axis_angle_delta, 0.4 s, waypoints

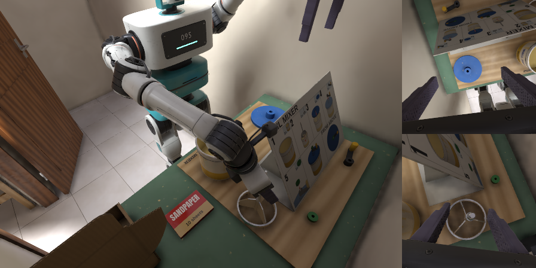R 686 -153 154, 15 43 -89, 94 -34 0, 76. L 536 211 433, 0 0 -100, 0 -100 0, 128. Camera 831 -446 657, -59 41 -70, 62 78 -7

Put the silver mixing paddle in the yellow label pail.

right position: 0.1 0.2 -0.4; gripper: 3.3
left position: 0.0 0.0 0.0
